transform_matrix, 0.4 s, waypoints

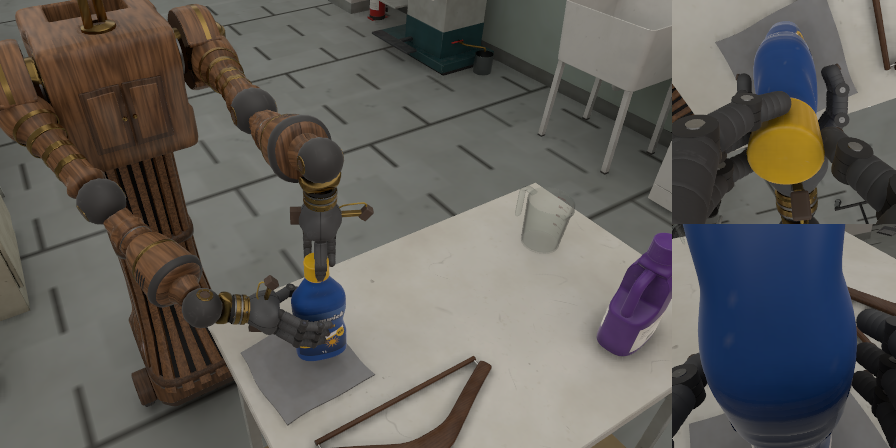R 755 182 163, 28 91 -31, 96 -29 0, 91, tips 0 -55 145, 23 54 147, 0 54 147, -23 54 147. L 758 194 303, -3 -3 -100, 89 -45 -1, 41, tips 0 31 144, 23 -5 146, 0 -27 147, -23 -23 146. Camera 1462 -155 1049, -67 37 -64, 49 87 -2
right matrix: 0.088 0.956 0.279 0.755 0.296 -0.292 0.909 0.182 0.951 0.003 -0.309 0.163; gripper: 0.091; thumb: 0.000 -0.055 0.145; index: 0.023 0.054 0.147; middle: 0.000 0.054 0.147; ring: -0.023 0.054 0.147
left matrix: 0.449 0.893 -0.029 0.758 0.893 -0.450 -0.030 0.194 -0.040 -0.012 -0.999 0.303; gripper: 0.041; thumb: 0.000 0.031 0.144; index: 0.023 -0.005 0.146; middle: 0.000 -0.027 0.147; ring: -0.023 -0.023 0.146

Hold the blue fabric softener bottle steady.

right matrix: 0.088 0.955 0.282 0.757 0.297 -0.296 0.908 0.185 0.951 0.004 -0.310 0.163; gripper: 0.092; thumb: 0.000 -0.056 0.145; index: 0.023 0.053 0.147; middle: 0.000 0.053 0.147; ring: -0.023 0.053 0.147
left matrix: 0.454 0.891 -0.027 0.759 0.890 -0.455 -0.034 0.196 -0.043 -0.009 -0.999 0.305; gripper: 0.027; thumb: 0.000 0.002 0.133; index: 0.023 0.001 0.144; middle: 0.000 -0.006 0.140; ring: -0.023 -0.002 0.139
